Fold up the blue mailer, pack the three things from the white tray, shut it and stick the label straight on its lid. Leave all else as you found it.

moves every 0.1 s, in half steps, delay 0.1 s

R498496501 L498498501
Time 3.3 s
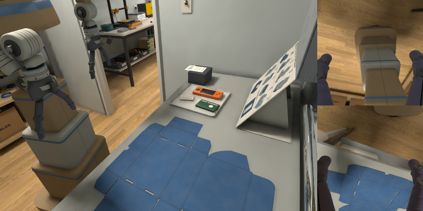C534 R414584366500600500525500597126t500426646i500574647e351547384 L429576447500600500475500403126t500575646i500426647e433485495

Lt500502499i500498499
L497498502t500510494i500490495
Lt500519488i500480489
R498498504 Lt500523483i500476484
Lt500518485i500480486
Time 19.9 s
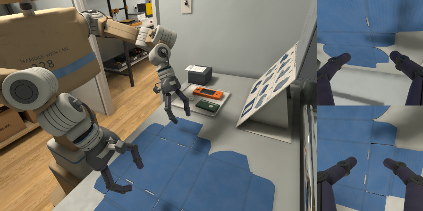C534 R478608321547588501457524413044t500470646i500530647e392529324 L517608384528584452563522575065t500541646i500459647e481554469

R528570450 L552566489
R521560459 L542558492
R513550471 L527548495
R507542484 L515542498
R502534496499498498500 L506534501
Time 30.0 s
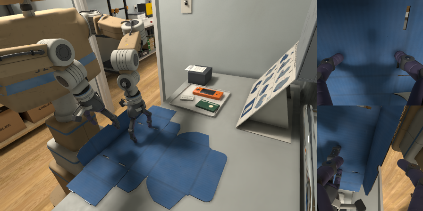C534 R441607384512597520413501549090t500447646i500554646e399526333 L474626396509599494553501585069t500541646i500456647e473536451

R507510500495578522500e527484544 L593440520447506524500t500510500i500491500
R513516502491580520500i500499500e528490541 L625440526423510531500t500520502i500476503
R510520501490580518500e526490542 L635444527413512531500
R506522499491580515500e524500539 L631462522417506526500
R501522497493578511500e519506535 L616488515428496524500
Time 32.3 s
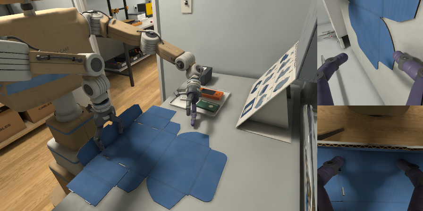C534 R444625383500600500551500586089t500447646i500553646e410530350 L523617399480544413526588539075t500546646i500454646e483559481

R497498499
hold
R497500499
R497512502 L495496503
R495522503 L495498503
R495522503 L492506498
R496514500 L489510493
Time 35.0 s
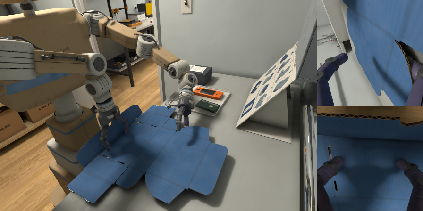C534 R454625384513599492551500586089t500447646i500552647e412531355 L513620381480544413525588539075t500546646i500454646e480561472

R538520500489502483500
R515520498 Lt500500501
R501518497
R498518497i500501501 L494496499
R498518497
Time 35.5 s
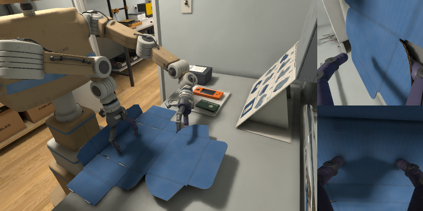C534 R459628384521597488552500586088t500447646i500552646e413533358 L513620381480544413526589539076t500547646i500454646e479561471

hold
R497516495498500501500t500501501i500502502
hold
L494494501500502496500t500503499i500497500
L486486511497514476500
Rt500501501i500503502 L476476522495528454500t500503499
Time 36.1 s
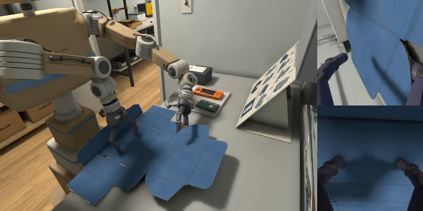C534 R459628384521597488552500586088t500447646i500552646e413533358 L512619381480544413529588538078t500548646i500453647e481561474

L469470529492536441500t500501500
L464470529489538441500
L462474530486540440500
L465480531487540442500t500498500
L470484531488540444500t500497500
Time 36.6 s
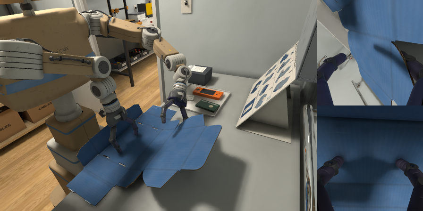C534 R459628384521597488551499586088t500447646i500552647e413533358 L504614388475547415577562512083t500552646i500452646e487553490

Rt500501500 L472488531489540448500t500497501
Ri500504501 L472492531489540448500t500497501e509464518
L475494532489542448500t500497501
L479496530490542450500
L480498529490542450500t500497500
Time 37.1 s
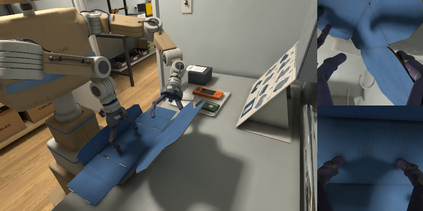C534 R459628384521597489551499586088t500447646i500552647e413533358 L497613397469552420595519475082t500550647i500452646e489545495

Ri500504501 L482496528493544450500
L486496527495546451500
Ri500505501 L490498525494548449500e502468492
L491500524492550449500e502476492
L493502523488552446500t500497499e501484497
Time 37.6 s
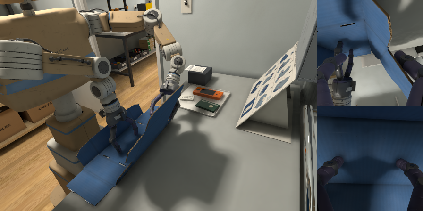C534 R459628384521597488551499586088t500447646i500552647e413533358 L494613405464561430576476440081t500549646i500452646e490537495

L495504522485554446500e500492500
L497508518482556445500e499496498
L501508516482556445500t500499500e500492493
Ri500505501 L507508507486558443500e499488479
L512508500490558443500e497486469
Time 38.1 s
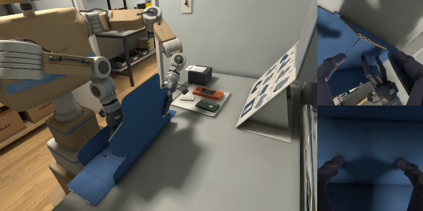C534 R459628384521597488551499586088t500447646i500552647e413533358 L494616410464570439514439422081t500549646i500452646e490535494

Ri500506501 L515508493497558443500e498484454
L514510489510556444500e490476435
L505508485528548447500e482460410
Rt500500501 L494506487545536451500t500498501e474458394
L477504498546520460500
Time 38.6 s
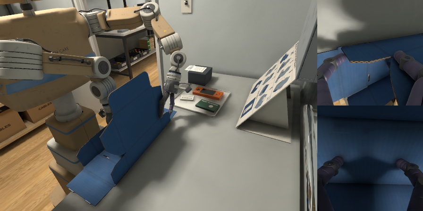C534 R459628384521597489551499586088t500447646i500552647e413533358 L497619408478591465452459423080t500548646i500451646e486527477

Ri500506500 L463510509537508472500
R497518499 L458520519521502485500
L457528522t500501500
Rt500499500 L468526517
L480516510
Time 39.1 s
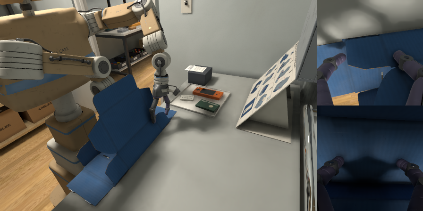C534 R459628383521597488551500586088t500448646i500552646e413533358 L491622412490598480446478419080t500548646i500451646e484524471

Rt500499500
hold
L489506502504504502500
L508496495499504506500
L528486485491502508500
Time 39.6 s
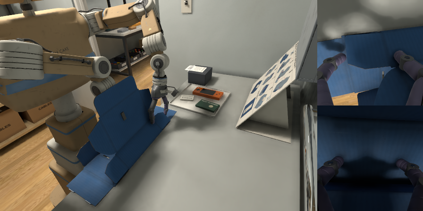C534 R459628384521597488551500586088t500447646i500552646e413534358 L491622412489597480447477419081t500548646i500451646e484525472

Ri500506501 L538488478480492517500
L537498480470478528500
Ri500506501 L520504487472458539500t500501500
Rt500498500 L501506494480442548500t500501500
L486508497488438552500
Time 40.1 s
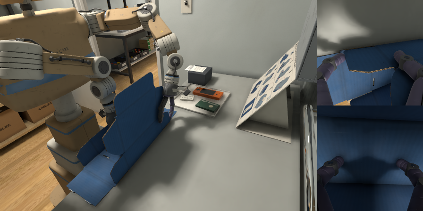C534 R459628384521597488551499586088t500447646i500552646e413534358 L498621407474587458473451417083t500549646i500449646e488536481

Ri500507501 L483508499495440553500
L482506497499440555500
L481504496503444554500
L481500493508444559500
L483496492511446559500
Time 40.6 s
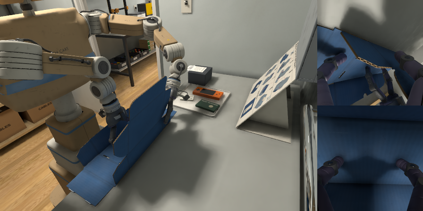C534 R459628384521597488551499586088t500447646i500552647e413534358 L493623406463570439542454422081t500549646i500452646e488548491

L486494492515448559500
L488492491518450559500
Ri500508500 L494488490523452559500
L498486489526452557500
L504486491529452558500
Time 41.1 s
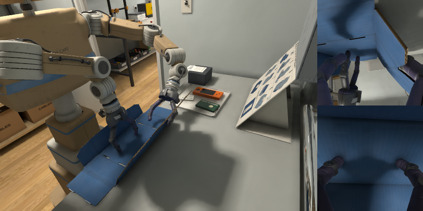C534 R459628384521597488551499586088t500447646i500552647e413534358 L491621403459560432586501449081t500549646i500452646e487555492

L509486492532452555500
L518488496534452552500
L526492500540454548500
Rt500498501 L533496508542452545500
L537494510541454540500
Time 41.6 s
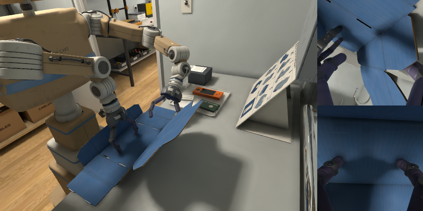C534 R459628384521597488551499586088t500447646i500552646e413534358 L496619403460562433585553498081t500549646i500452646e486554486

Ri500508500 L524496509526472524500
L508496502512488509500
hold
Rt500498500
Ri500509500
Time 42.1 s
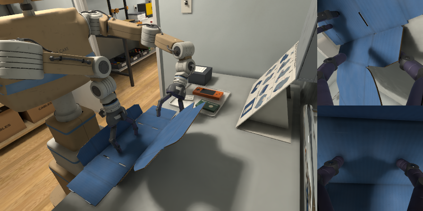C534 R459628384521597488551500586088t500447646i500552646e413533358 L501619404462567436575563522081t500549646i500452646e486552482

hold
hold
L495498496
hold
Rt500497500
hold
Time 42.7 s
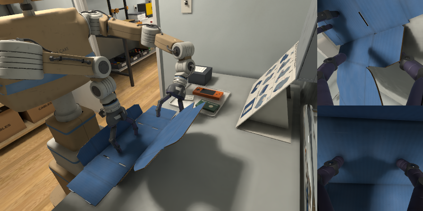C534 R459628384521597488551500586088t500447646i500552646e413534358 L501619404462567436575563521081t500549646i500452646e486552481

hold
L468494517504492507500
L442486531507482512500
L432474531507474515500
L433466509507472515500t500499500
Rt500497499 L432468478506470517500
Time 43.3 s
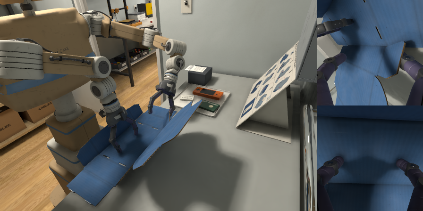C534 R459628384521597488551500586088t500447646i500552646e413534358 L488615408467567434564568537082t500550646i500452646e485561501

L436476455506472517500
L448488436504476518500
Rt500497500 L465500425502480515500
L483514431501488509500t500498499
Ri500509501 L494524440
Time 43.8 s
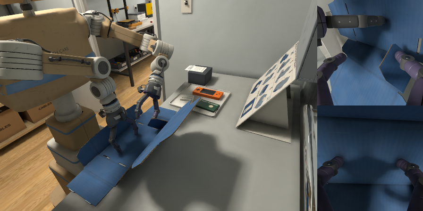C534 R459628383521597489551499586089t500447645i500552646e413534358 L478613393472566430546573550081t500549646i500452646e482566493

Rt500497501 L505528452t500498500
L512528462
Ri500510500 L510514478
L502500496
L494482520t500502500
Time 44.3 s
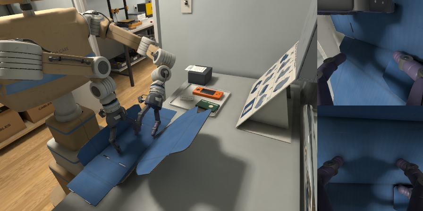C534 R459628383521597488551499586089t500447646i500552647e413534358 L480618385472566430545573550078t500547646i500452646e481567484

Rt500498500 L487466543t500502500e511492552
L491464562500500500500t500502500
L504472568t500502500
L520484570500502500500t500501500
L529492569499506498500
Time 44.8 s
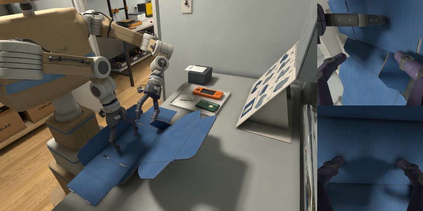C534 R459628383521597488551499586089t500447646i500553647e413533358 L480612400472566430546573551081t500549646i500452646e483565500

L532496567497514492500
Ri500510499 L531498565497520488500
L519500542497516492500
L507498515498508497500
hold
